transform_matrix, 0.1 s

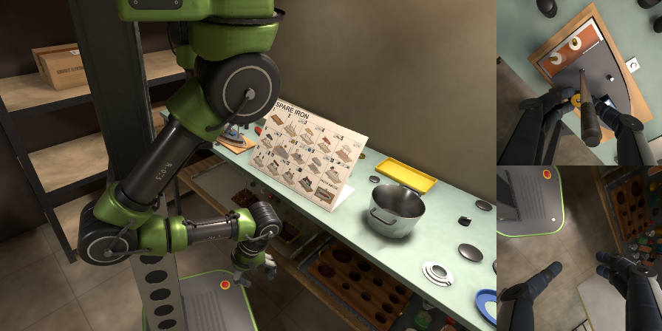R 161 -217 2, 31 1 -95, 95 4 31, 49, tips 0 -34 146, 12 32 147, -12 32 147. L 249 561 55, 0 0 -100, 96 -27 0, 14, tips 0 17 146, 12 -15 147, -12 -13 147. Base. Camera -56 -688 775, 27 76 -59, 95 -30 4
right matrix: -0.039 0.951 0.308 0.161 0.999 0.038 0.010 -0.217 -0.002 0.308 -0.951 0.002; gripper: 0.049; thumb: 0.000 -0.034 0.146; index: 0.012 0.032 0.147; middle: -0.012 0.032 0.147
left matrix: 0.266 0.964 -0.001 0.249 0.964 -0.266 0.002 0.561 0.002 -0.002 -1.000 0.055; gripper: 0.014; thumb: 0.000 0.017 0.146; index: 0.012 -0.015 0.147; middle: -0.012 -0.013 0.147
base: 0.000 0.000 0.000

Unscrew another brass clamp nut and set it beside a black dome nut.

right matrix: -0.039 0.951 0.308 0.161 0.999 0.038 0.009 -0.217 -0.003 0.308 -0.951 0.002; gripper: 0.050; index: 0.012 0.033 0.147; middle: -0.012 0.033 0.147
left matrix: -0.187 0.982 -0.002 0.249 0.982 0.187 0.000 0.561 0.000 -0.002 -1.000 0.055; gripper: 0.000; thumb: 0.000 0.007 0.141; index: 0.012 -0.006 0.144; middle: -0.012 -0.002 0.143
